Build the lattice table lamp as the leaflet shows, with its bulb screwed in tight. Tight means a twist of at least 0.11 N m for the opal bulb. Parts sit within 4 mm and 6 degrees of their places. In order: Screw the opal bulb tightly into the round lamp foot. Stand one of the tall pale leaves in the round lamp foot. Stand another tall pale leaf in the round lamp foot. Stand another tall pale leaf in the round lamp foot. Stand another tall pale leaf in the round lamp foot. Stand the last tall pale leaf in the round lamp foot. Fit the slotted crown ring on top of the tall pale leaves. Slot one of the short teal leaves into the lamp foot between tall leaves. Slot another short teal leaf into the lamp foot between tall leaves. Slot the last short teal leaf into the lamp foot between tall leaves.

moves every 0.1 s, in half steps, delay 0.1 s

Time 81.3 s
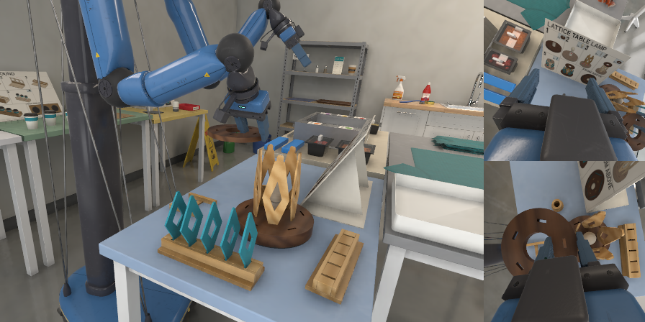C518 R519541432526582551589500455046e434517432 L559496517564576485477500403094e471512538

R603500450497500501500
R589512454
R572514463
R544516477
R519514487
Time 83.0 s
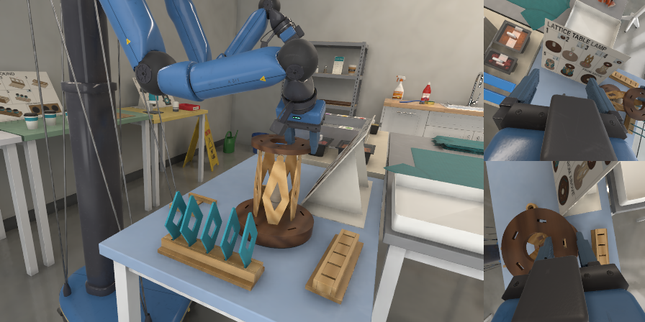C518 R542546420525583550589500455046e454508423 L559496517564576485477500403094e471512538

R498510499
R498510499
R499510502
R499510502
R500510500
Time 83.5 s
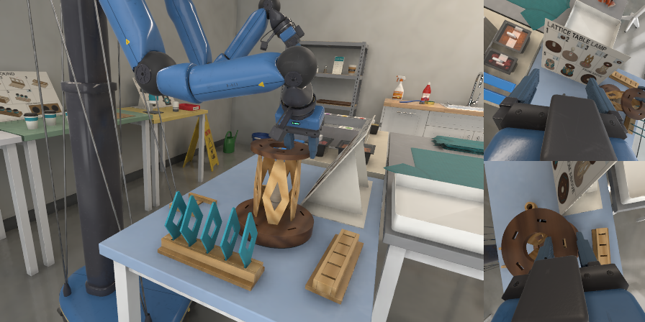C518 R542549420525583550589500455046e454508423 L559496517564576485477500403094e471512538

R500510500
R500508500
R498510499
R498510499
hold
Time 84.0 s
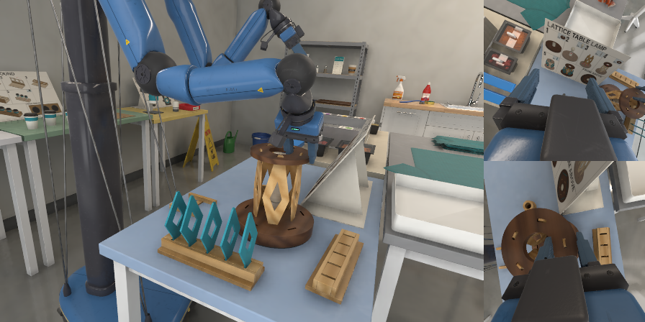C518 R542552420526583550589500455046e454508423 L559496517564576485477500403094e471512538

R498504499499500502500
hold
hold
R500500500500500500500
hold
R500500500
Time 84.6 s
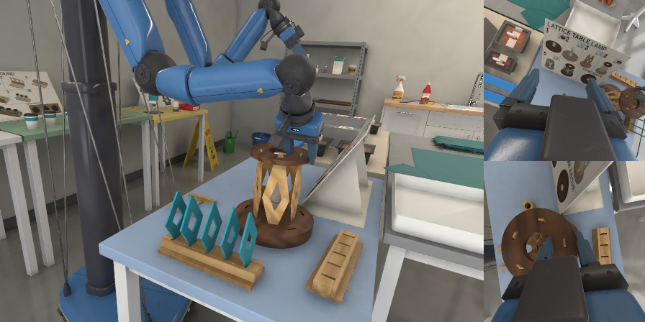C518 R542552420526582550589500455046e454509423 L559496517564576485477500403094e471512538

hold
hold
R500498500
hold
hold
R500500500500500500519
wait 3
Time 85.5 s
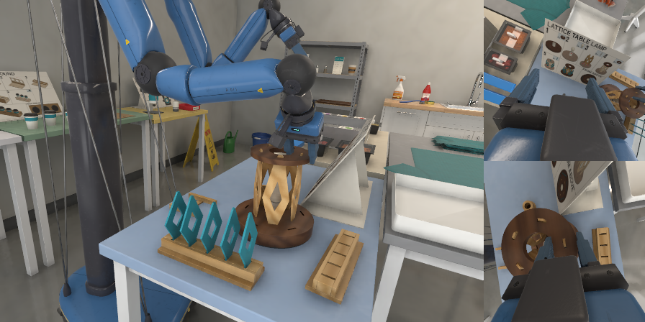C518 R542552420526583550589499455053e454508423 L559496517564576485477500403094e471512538

hold
hold
R498496499
R492478487499500502500
R486460474
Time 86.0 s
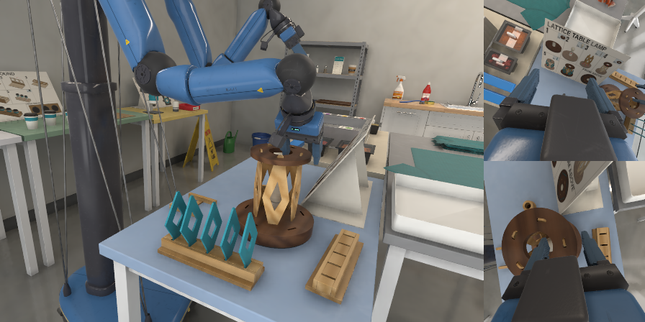C518 R541550419525583550589500455065e454508422 L560496517564576485477500403094e471512538

R480452464
R474454453503500499463
R465470435505500497500
R453492419509498497500
R444518409512498496500
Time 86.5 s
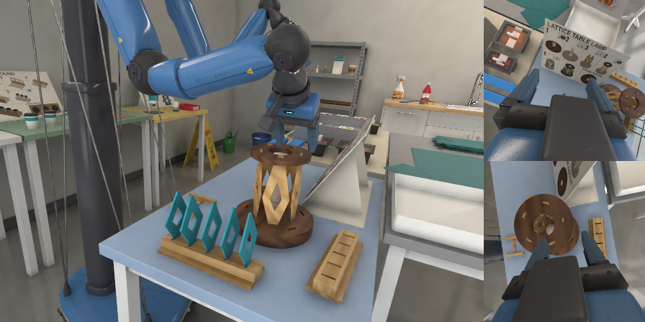C518 R532541403526580553589500455065e451508416 L559496517564576485477500403094e471512538

R436536407511500493500
R431546411510500495500
R424550418508500496500
R419554428506500496500
R414560442505500497500
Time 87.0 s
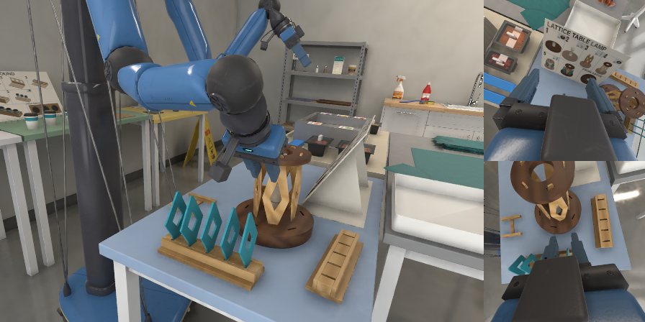C518 R513554380530574561590500456028e443507406 L559496517564576485477500403094e471512538

R410566455504500499500
R409572463503500499500
R416570474503500499500
R427562484
R448546493502500501500
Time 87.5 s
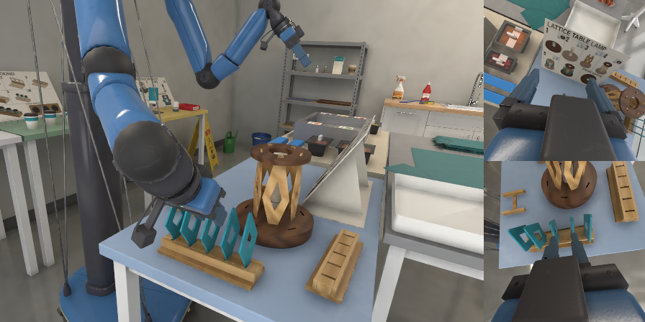C518 R489572371532570563590500455028e435508402 L559496517564576485477500403094e471512538

R469530498503500499500
R484516499
R492508499
hold
hold
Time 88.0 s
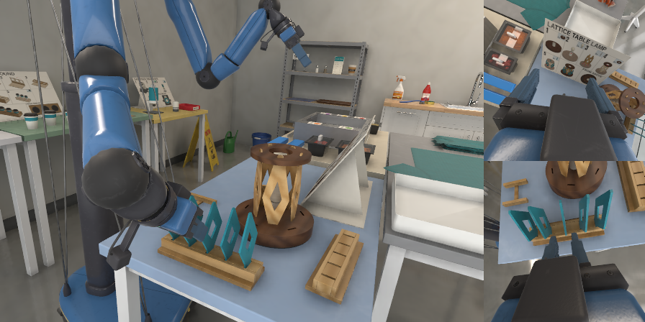C518 R485577371532569564590500455028e433508401 L559496517564576485477500403094e471512538

hold
R509518518
R516536533499502502500
R516538535
R512530527500500500472
R508516515
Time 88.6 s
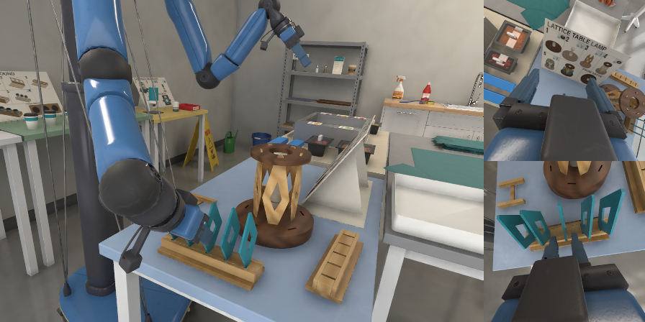C518 R488584377532570564589501455028e434509403 L559496517564576485477500403094e471512538

R503504505
R500500500
hold
hold
R500496500
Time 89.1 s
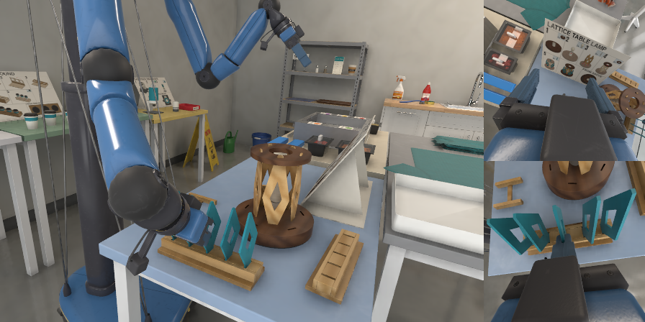C518 R488585378532570564589500455003e434509403 L559496517564576485477500403094e471512538

R500476500
R499458502
R502460513500502500500
R505470529
R513472555500504500500
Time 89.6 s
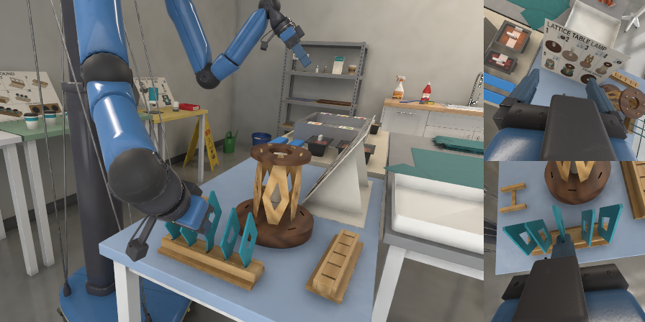C518 R489578380532570563589500454003e431513410 L559496517564576485477500403094e471512538

R521470581500506500500
R524466599500508500500
R526464606500508500500
R529464609500506500500
R530464611500506500500
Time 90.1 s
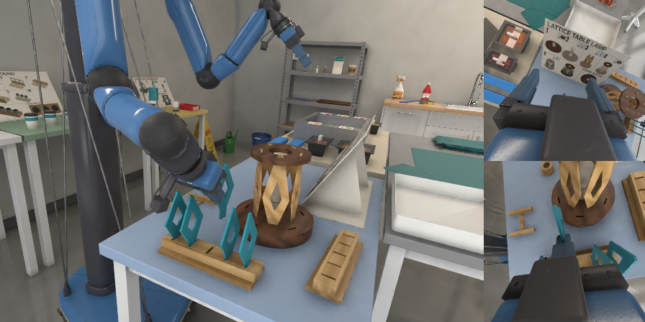C518 R495569404535572560586500449003e422519431 L559496517564576485477500403094e471512538

R529464613
R529466615
R529466615
R529468615500498500500
R534474613500500500500
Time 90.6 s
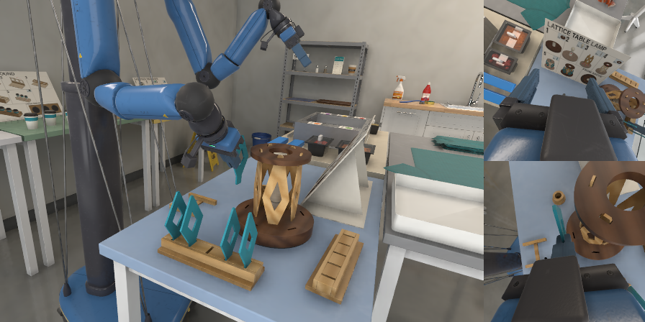C518 R503559435536572559585500447003e413520441 L559496517564576485477500403094e471512538

R541484609503508499500
R553506594503532499500
R560524573503558499500
R555530544501568496500
R545532522501568496500
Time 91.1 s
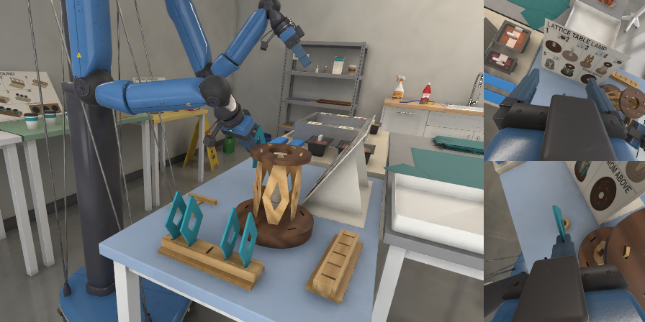C518 R517560460551572546566501425003e406520441 L560496517564576485477500403094e471512538

R537534508501568496500
R532536494501564496500
R529536482501562496500
R523536468499558497500
R514536446499552497500
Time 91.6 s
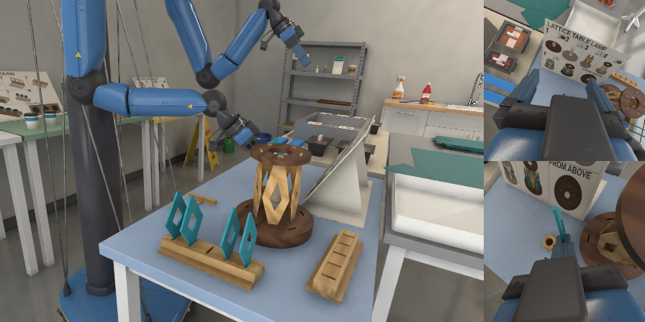C518 R526570458571570509511501401003e407520440 L559496517564576485477500403094e471512538

R506532439501540498500
R498522449501524498500
R497512465498512499500
R496506482
R498502493500502500500
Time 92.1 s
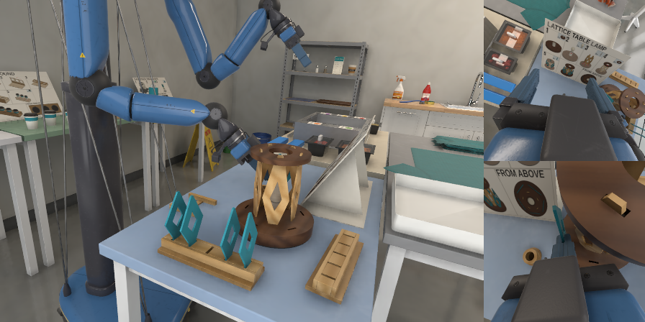C518 R527576446571569490486500401003e407520440 L559496517564576485477500403094e471512538

hold
hold
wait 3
R500500500
R500504500
R500508500
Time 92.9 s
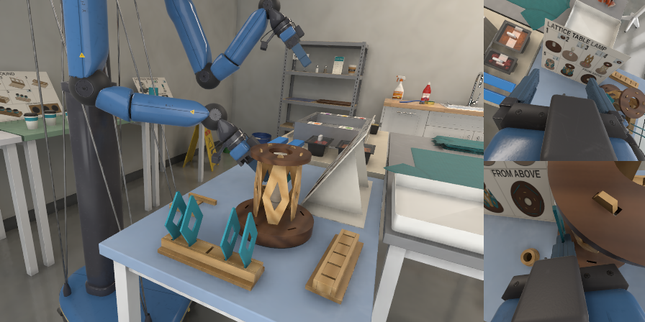C518 R527577446571569489485500401003e407520440 L559496517564576485477500403094e471512538

R500508500
R500508500
R500510500
R500512500
R498512499
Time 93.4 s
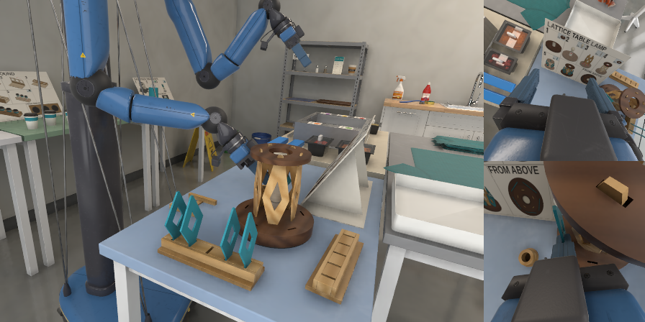C518 R527579445571569489485500401003e408520440 L559496517564576485477500403094e471512538

R498510499
R500510500
R500512500
R500510500
R500510500
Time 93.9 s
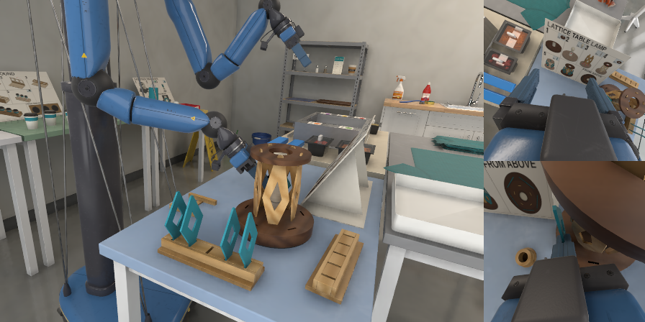C518 R527583445571569489485500401003e409520440 L559496517564576485477500403094e471512538

R498510499
R498508499
R500504500
hold
hold
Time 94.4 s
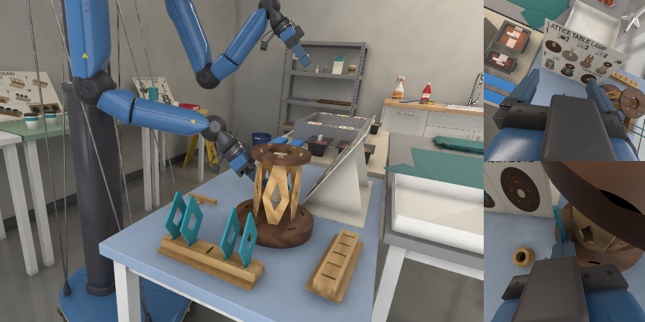C518 R527585445571569489485500401003e409520440 L559496517564576485477500403094e471512538

R500502500500500500510
hold
hold
hold
R493490502
R475474504
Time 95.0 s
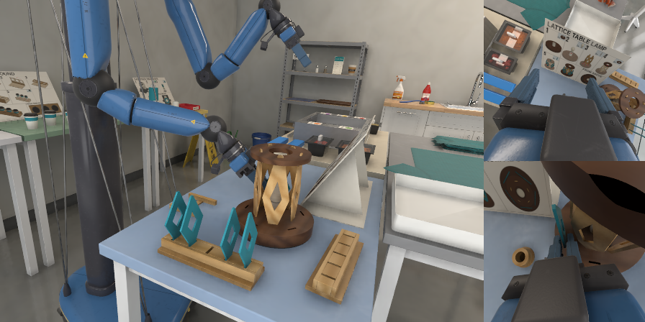C518 R527585445571569489485500401013e409520440 L560496517564576485477500403094e471512538

R460458506499498502500
R454450504501492503500
R452442499500482506500
R446430490501470511500
R445426482499460515515
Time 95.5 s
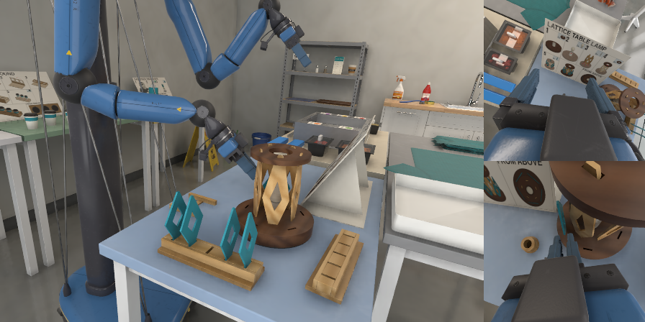C518 R515571446569572496495500400013e394518439 L559496517564576485477500403094e471512538

R448432468499454515500
R450440454497452514500
R450452437496454513500
R448468417496456511500
R449482401497460509500
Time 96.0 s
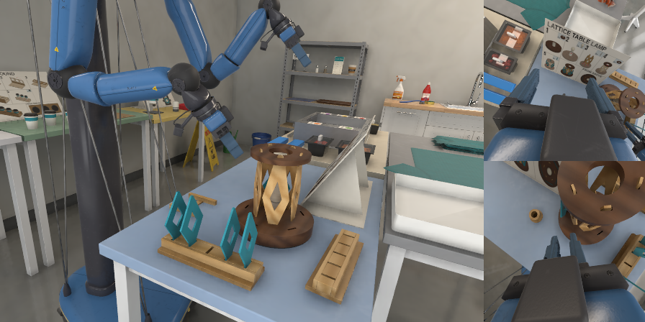C518 R500555434555581521536500407028e395517449 L559496517564576485477500403094e471512538

R452494393498466506500
R455506390499472504500
R456516386497474503500
R456522386497476501500
R458528387501478498500
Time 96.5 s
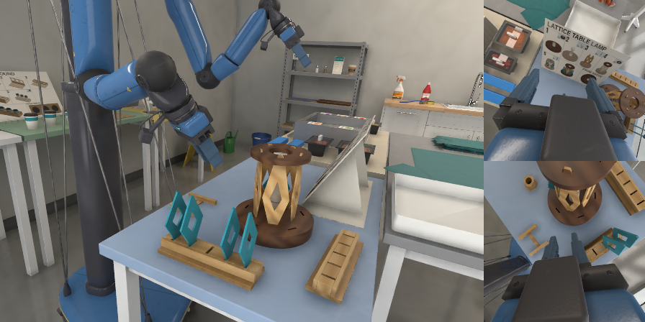C518 R487556405544583535562500422028e412520443 L559496517564576485477500403094e471512538

R461536390503478497500
R462546394506476496500
R467554411511474493500
R473562436514472490500
R479560461514472490500
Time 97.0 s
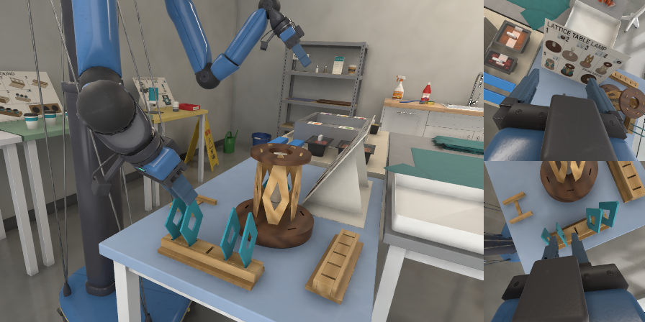C518 R477568378540576551579500438028e423517419 L559496517564576485477500403094e471512538

R487544487511474493500
R496526501508478496500
R499514504503486499500
R499506502500494500500
hold
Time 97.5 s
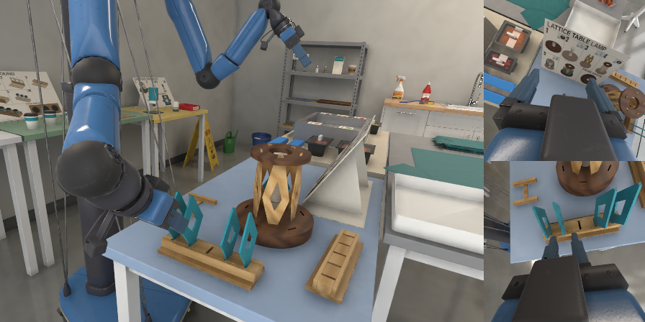C518 R475577376533569564589500455028e427513409 L559496517564576485477500403094e471512538

R498500499500500500500
hold
R500500500
R504508508
R511524525
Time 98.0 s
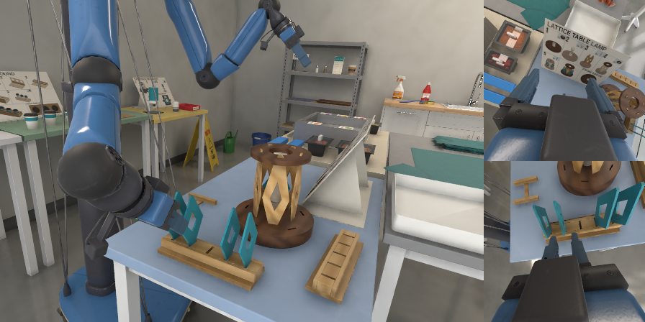C518 R475578376532569564589500455028e427513409 L559496517564576485477500403094e471512538

R516534535
R516534533
R511524523500500500472
R505510510
hold
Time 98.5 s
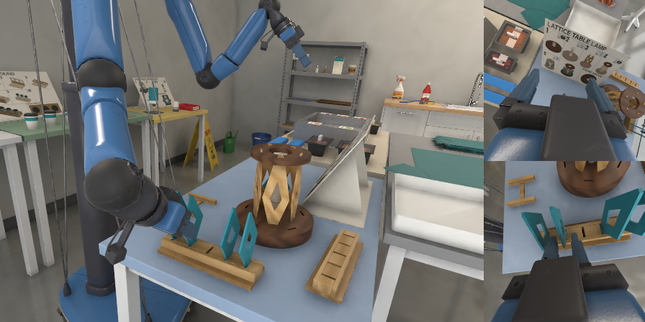C518 R478585383532569564589500455028e427514412 L559496517564576485477500403094e471512538

hold
hold
hold
R500490500
R500470500
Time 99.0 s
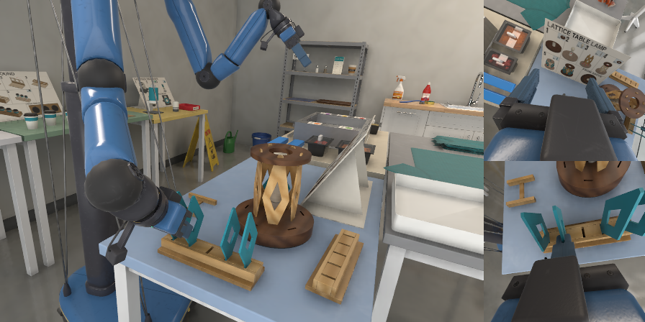C518 R478584383532569564589500455003e427514413 L559496517564576485477500403094e471512538

R504458501
R509462505500502500500
R525470513498504499500
R553470524497510501500
R580466533497518503500
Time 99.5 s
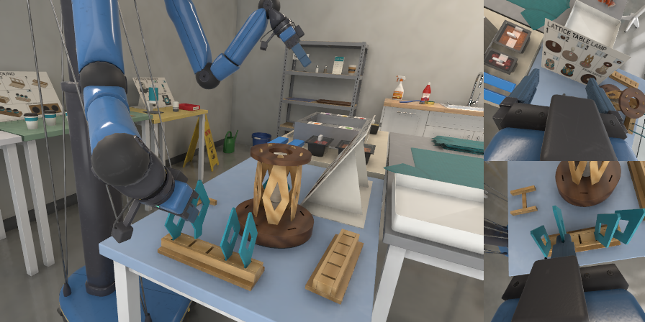C518 R485574386534571562587500451003e426516418 L559496517564576485477500403094e471512538

R595466536495526503500
R600472534496540501500
R597486524497558501500
R595504519500562500500
R597520526502550494500
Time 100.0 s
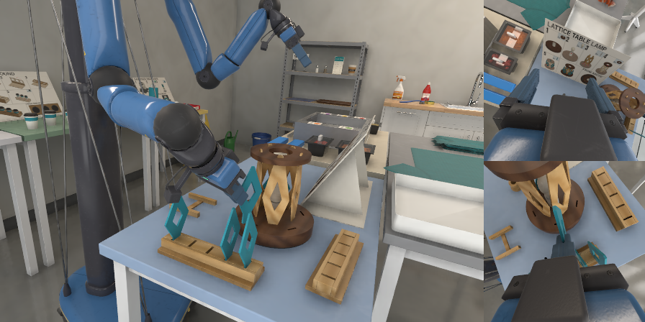C518 R511570394553574541561501421003e426518428 L559496517564576485477500403094e471512538

R596528534503532492500
R587528538504516495500
R568522536504506495500
R544516527501504496500
R522510516499504497500
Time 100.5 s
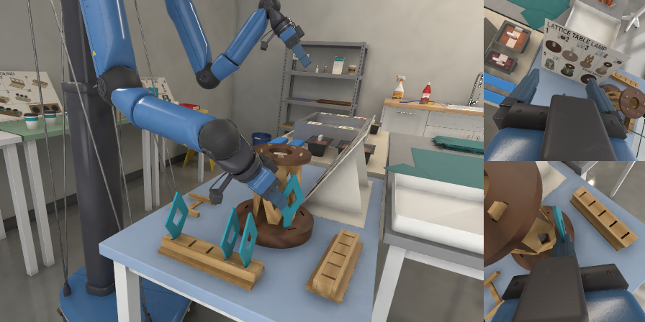C518 R532576403563570534547501412003e431517428 L560497517564576485477500403094e471512538

R510504508
R505500504501502498500
hold
hold
hold
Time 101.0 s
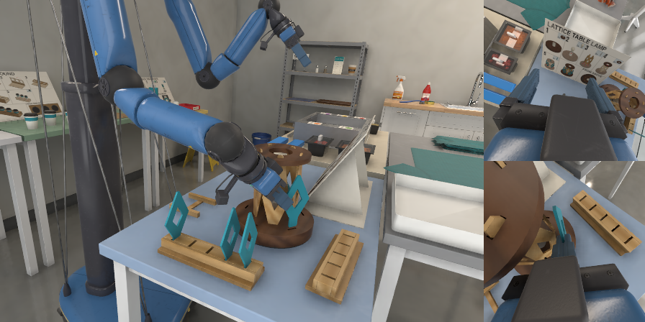C518 R534576404564569533546500411003e432517429 L559496517564576485477500403094e471512538

hold
hold
hold
R500502500
R500506500
R500508500
